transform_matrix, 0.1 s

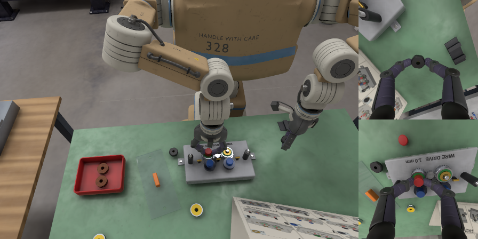R 372 -93 68, 0 0 -100, 8 100 0, 15, tips 0 -15 145, 0 16 145. L 340 153 88, 0 0 -100, -88 48 0, 25, tips 0 21 146, 0 -21 147. Base. Camera 702 -147 731, -56 -5 -82, -3 100 -5
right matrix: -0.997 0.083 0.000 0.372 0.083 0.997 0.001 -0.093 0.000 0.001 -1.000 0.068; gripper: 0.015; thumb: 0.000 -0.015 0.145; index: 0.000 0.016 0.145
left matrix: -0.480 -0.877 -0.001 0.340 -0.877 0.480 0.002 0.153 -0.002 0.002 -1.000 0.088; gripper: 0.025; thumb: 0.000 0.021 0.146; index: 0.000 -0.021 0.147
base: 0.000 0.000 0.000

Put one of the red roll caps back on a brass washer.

right matrix: -0.997 0.083 0.000 0.372 0.083 0.997 0.001 -0.094 0.000 0.001 -1.000 0.061; gripper: 0.000; thumb: 0.000 0.009 0.133; index: 0.000 -0.019 0.125
left matrix: -0.480 -0.877 -0.001 0.341 -0.877 0.480 0.002 0.153 -0.002 0.002 -1.000 0.088; gripper: 0.010; thumb: 0.000 0.005 0.140; index: 0.000 0.002 0.138
